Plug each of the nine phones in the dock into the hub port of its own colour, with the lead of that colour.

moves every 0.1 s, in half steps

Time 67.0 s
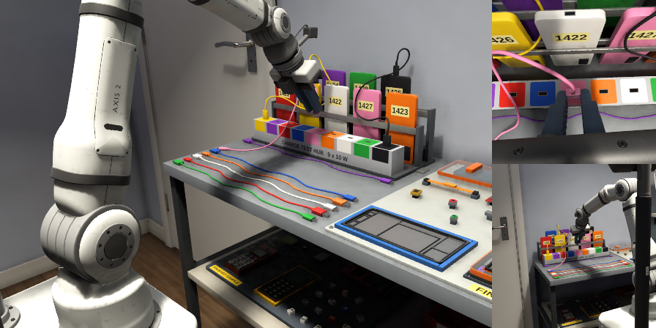C519 R537565518543584533566496425015e457485430

R507538508513508500500
R505524504506504499500
R503510500
R500502500
hold
hold
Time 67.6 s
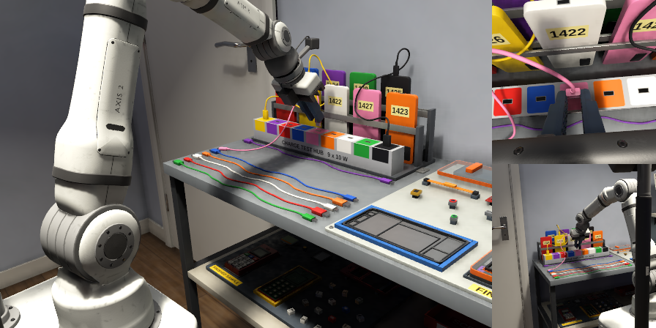C519 R538570519545582536563500422015e458486432

hold
R502506501
R502512501
R502514501
R500510500
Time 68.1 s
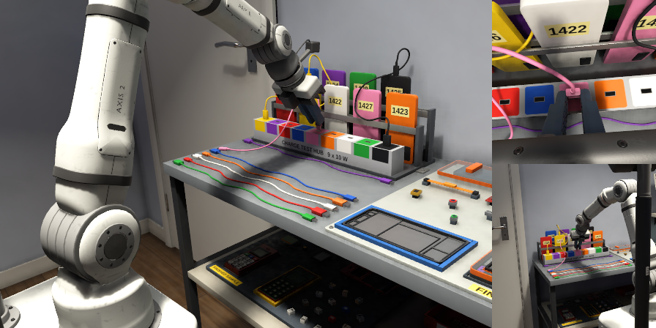C519 R538572519545582536563500422015e459486432

R500510500
R500510500
R500512500
R500514500
R500520500
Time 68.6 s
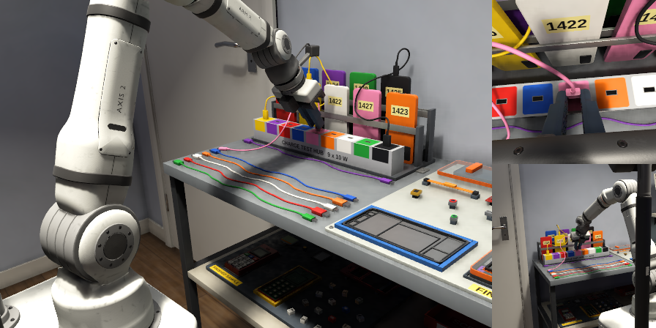C519 R538574519545582536563500422015e459487433

R502526501
R502532501
R503532502
hold
hold
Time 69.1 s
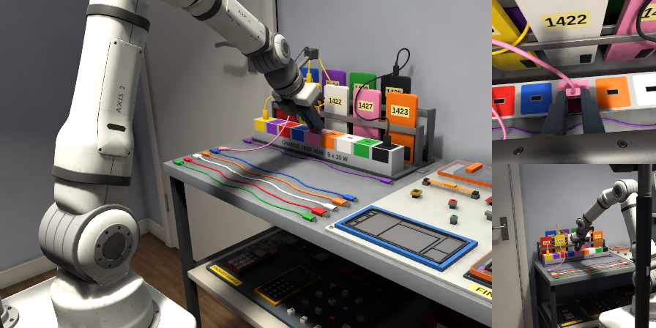C519 R538576519546581537563500422015e460487433

R502518501
R502506501
R500502500
R500498500
hold
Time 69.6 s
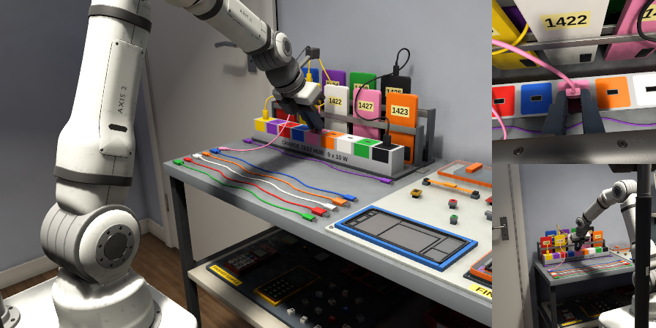C519 R538576519545582536563500422015e460487433

hold
R500498500500500500513
hold
hold
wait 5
R500502500
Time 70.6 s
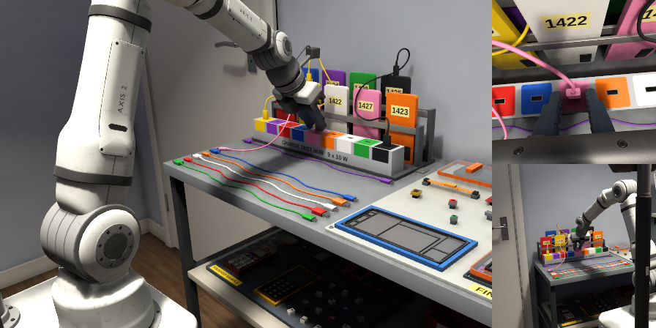C519 R538575519544582536563500422028e460487433

hold
hold
hold
R494490495500500500487
R487476490
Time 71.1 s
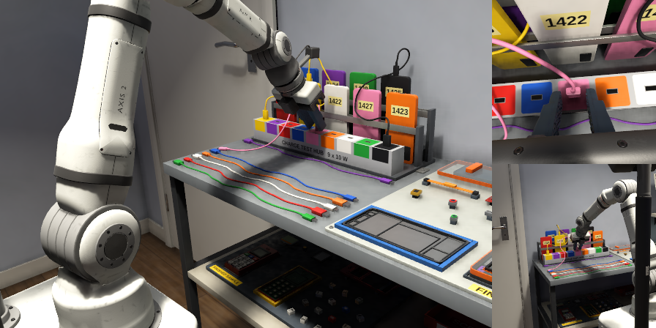C519 R538575519544582536563500422028e460487433

R476456482501504506500
R468446479498508513500
R461452486497514520500
R457468498495516526500
R456490509496520532500
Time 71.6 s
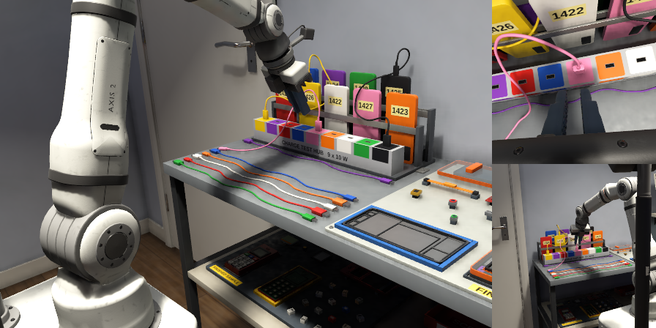C519 R529564516534589530554507416015e455484428

R454502518495520534500
R455510524495522534500
R455510524495522534500
R456510522497522535500
R456510522497520535500
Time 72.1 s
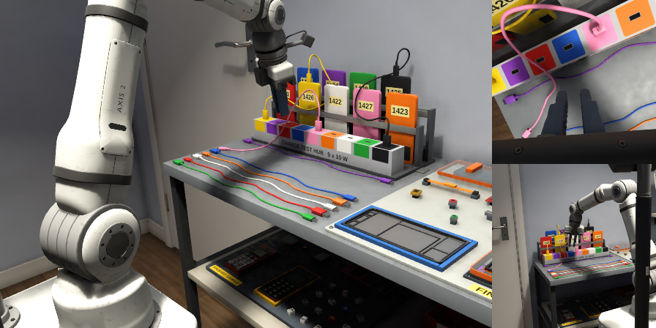C519 R517567522511597522533517407015e458487434

R456510522495520534500
R455510524495520534500
R456510522495522534500
R458512523497522535500
R459516522497520535500
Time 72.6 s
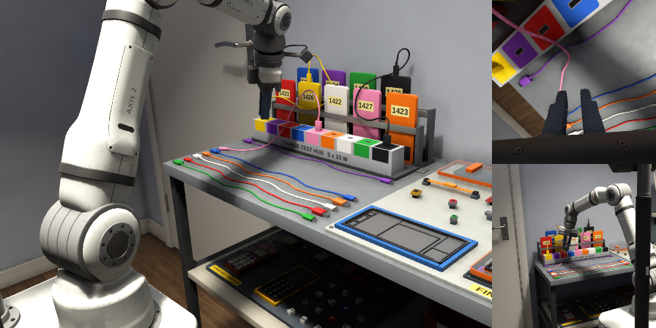C519 R506569528485597519510520403015e462490442

R459520522497520535500
R461520523495522534500
R461522523495522534500
R461522523495520534500
R461524523497520535500
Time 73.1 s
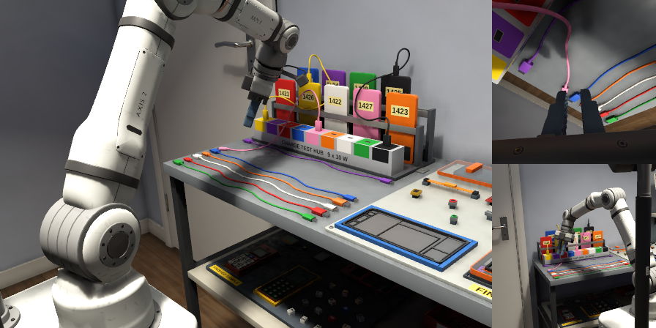C519 R497574533463591519489516402015e467495449

R461522523497522535500
R462524521495522534500
R464526521495520534500
R470528520496520532500
R485532516497518528500
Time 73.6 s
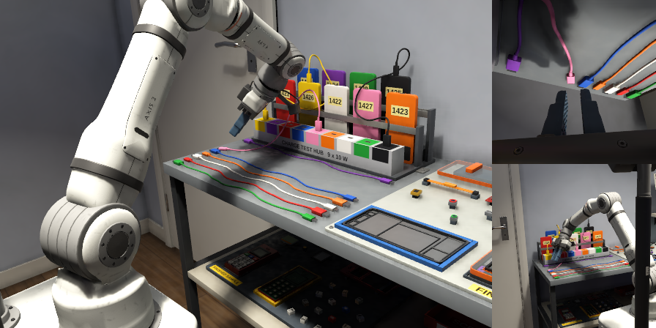C519 R487582539440576525466504406015e472500454

R496534512499514522500
R501528508499508514500
R502516504500504507500
hold
hold
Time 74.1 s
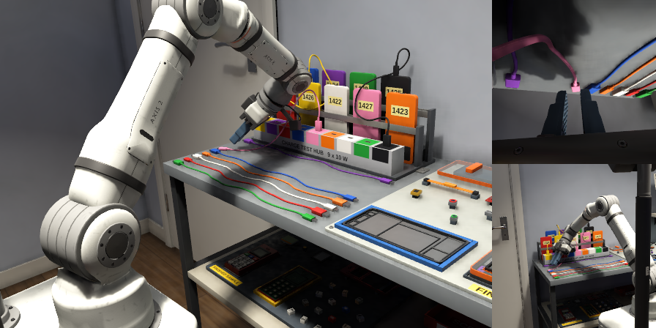C519 R487587540435571528461500408015e476504457

R500500500500500500500
hold
R499500502500502503506
R489502504502504507500
R481506508506508512500
R470510513508510519500
R466514515512512521500
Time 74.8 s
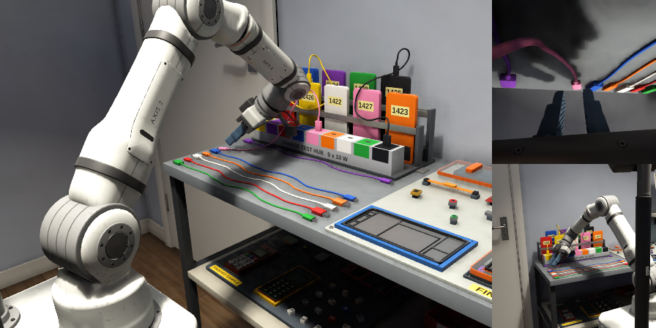C519 R485588542432566532457500410021e476504458

R470518513508510516500
R481520508504506508500
R491514506
R495510504
hold
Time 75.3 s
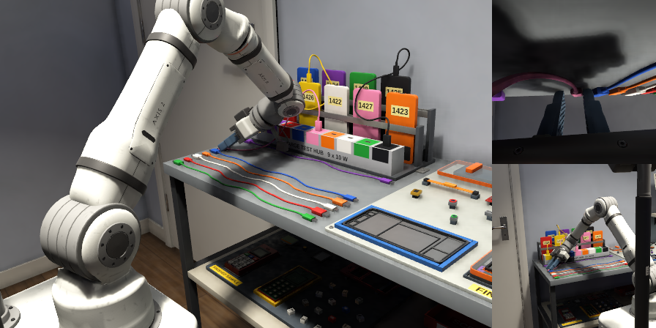C519 R479592544428557539452500412021e477506459

hold
R498502499500500500479
hold
hold
hold
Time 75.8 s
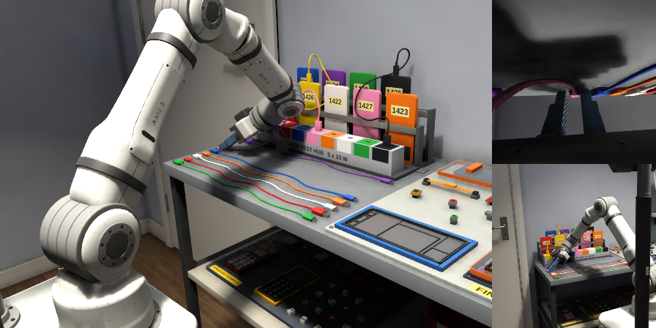C519 R479592544428557540452501412012e477505459

hold
hold
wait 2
R500494500498498499500
R501484498500498497500
R512468491501494488500
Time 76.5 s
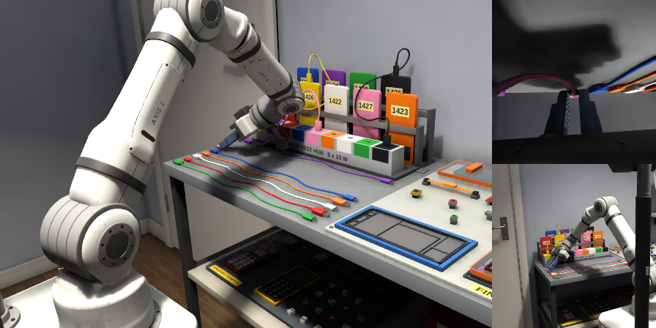C519 R480590544429558539453501412011e476505459

R525456483502490481500
R538446476502484474500
R546444472503482470500
R552442467502482467500
R552442467502482467500
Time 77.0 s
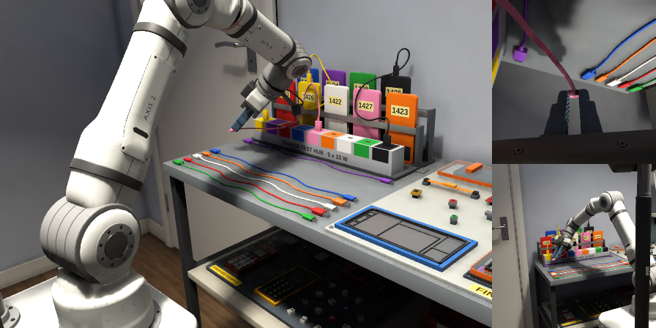C519 R490576537440574531467513406011e473499452

R552444467503480465500
R552446467503480465500
R552444467502480467500
R554444468502480467500
R555450466503480465500
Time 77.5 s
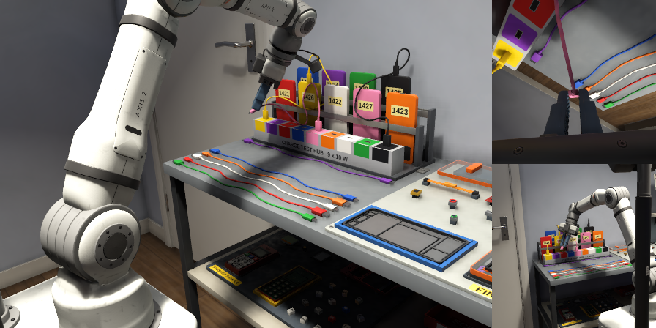C519 R504562529460588525490522403011e469494445

R557454463503482465500
R560456463503482465500
R560458463502482467500
R560458463502480467500
R560458463503480465500
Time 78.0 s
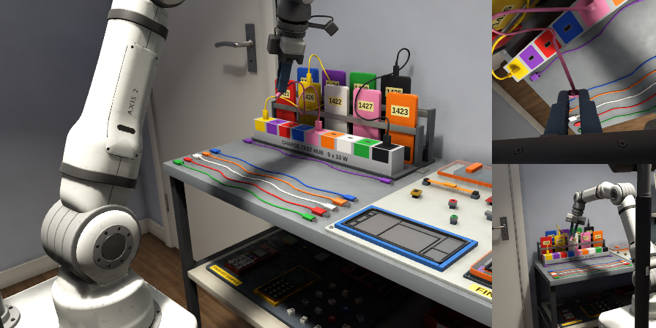C519 R519551519484596523513525404011e466490438

R560458463503482465500
R560458463503482465500
R560458463502480467500
R562460464502480467500
R567468473503482465500
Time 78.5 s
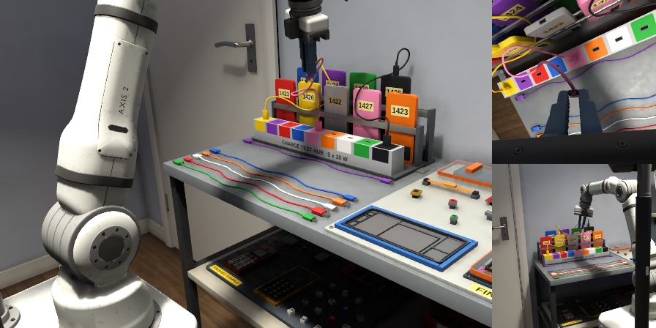C519 R535541510509596525536520409011e463487431

R570478482503482465500
R578488493503482465500
R582494501503482465500
R581500505503482465500
R578504506502482467500
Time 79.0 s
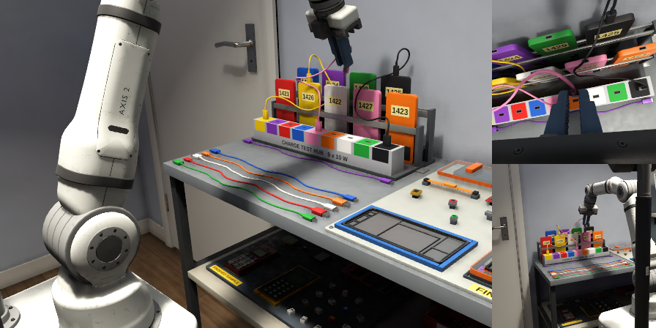C519 R555538509533589531555509417011e465487430

R567512510503484470500
R554524515502486474500
R534530515503490482500
R519528512503494490500
R508518506501498496500
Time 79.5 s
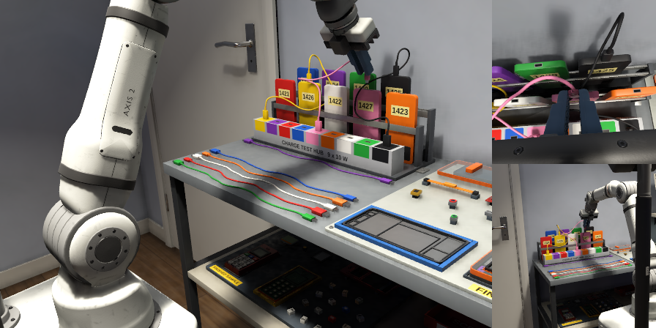C519 R565544512544582536563500422011e468488431

R503510502
hold
hold
hold
hold
